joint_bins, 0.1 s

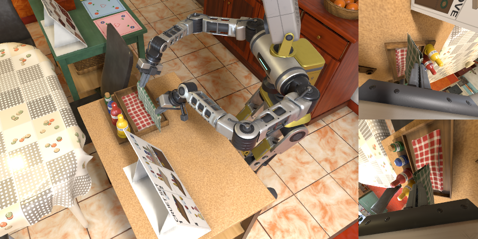R joints 79 42 -72 86 71 -70 120, 604 -189 172, 47 20 -86, -85 -17 -51, 2. L joints 90 23 -91 91 -115 60 -10, 568 -3 176, 52 -31 -79, 85 17 50, 3. Torso joints 372. Base. Camera 708 842 1181, -17 -60 -78, -96 26 0

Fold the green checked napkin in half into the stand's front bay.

124 130 132 116 129 142 113 9 127 112 125 108 119 123 126 13 128 128 128 128
